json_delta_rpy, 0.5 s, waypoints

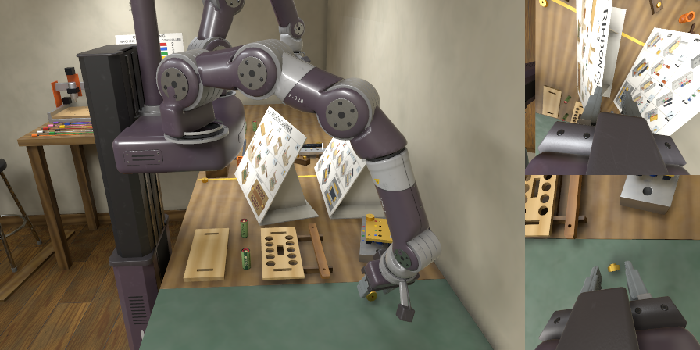R 428 -259 900, -12 56 -82, 98 20 -1, 45. L 301 359 1188, -1 0 -100, 98 21 -1, 37. Base. Camera 188 -994 1488, 0 92 -39, 100 -2 -3

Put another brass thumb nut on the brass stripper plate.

{"right": {"position": {"x": -0.9, "y": 0.8, "z": -23.3}, "rotation": {"roll": 0.1, "pitch": -0.6, "yaw": -0.6}}, "left": {"position": {"x": 0.2, "y": 0.0, "z": -0.1}}, "base": {"forward": 0.1, "left": -0.1, "turn_left": 0.0}}
